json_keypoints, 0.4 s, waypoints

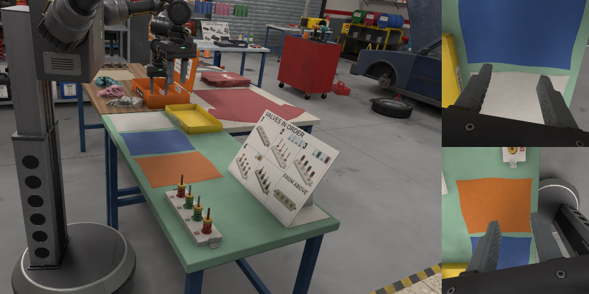R 419 -291 411, 0 0 -100, -87 -50 0, 36. L 367 176 232, 1 0 -100, -99 -13 -1, 54. Base. Camera 359 -1426 697, 18 89 -41, 98 -15 11
{"right": {"points": [419.2, -291.2, 531.2, 443.7, -277.0, 411.2, 395.3, -305.0, 411.1]}, "left": {"points": [366.3, 176.2, 352.5, 330.3, 171.4, 232.3, 403.7, 180.9, 232.7]}, "base": [0.0, 0.0, 0.000]}

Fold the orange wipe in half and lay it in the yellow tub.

{"right": {"points": [426.4, -281.6, 502.0, 452.5, -267.3, 382.1, 400.9, -295.6, 381.9]}, "left": {"points": [371.9, 153.9, 342.1, 336.0, 148.2, 221.9, 409.1, 159.5, 222.3]}}
